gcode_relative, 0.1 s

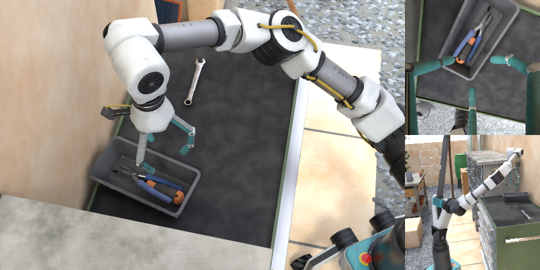R 650 -329 173, 0 0 -100, -75 -66 -1, 78, tips 0 -45 199, 39 23 200, -39 23 200. Base. Camera 720 169 1068, -16 -48 -86, -92 39 -5

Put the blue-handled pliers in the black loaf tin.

G91 G1 X-0.3 Y0.2 Z1.9 A0.0 B0.0 C0.0 S78.1
